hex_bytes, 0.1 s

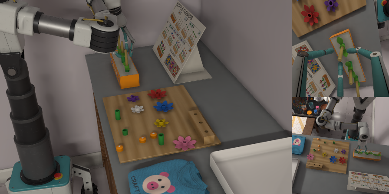R -129 751 1645, 14 98 11, -78 4 63, 44, tips 0 -28 200, 24 14 199, -25 14 200. Base. Camera 1709, -3 52 86, 100 5 0

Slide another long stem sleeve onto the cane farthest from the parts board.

8AD77E7BC80781B894C05800800800800800800800800800800800800
